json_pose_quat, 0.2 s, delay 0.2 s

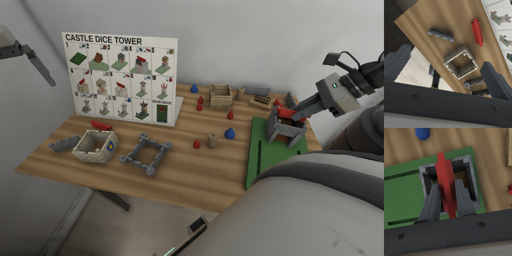R 195 -490 123, 43 31 -85, 59 -81 0, 23. L 599 131 220, 0 0 -100, 0 -100 0, 110. Base. Head -34 49. Camera 105 -44 423, 55 -37 -75, -56 -83 0
{"right": {"position": [0.195, -0.490, 0.123], "rotation": [0.086, -0.914, -0.298, -0.262], "gripper": 0.023}, "left": {"position": [0.599, 0.131, 0.220], "rotation": [0.000, -1.000, -0.001, 0.000], "gripper": 0.110}, "base": [0.000, 0.000, 0.000], "head": [-0.598, 0.849]}

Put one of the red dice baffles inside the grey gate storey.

{"right": {"position": [0.195, -0.491, 0.112], "rotation": [0.083, -0.913, -0.299, -0.265], "gripper": 0.000}}
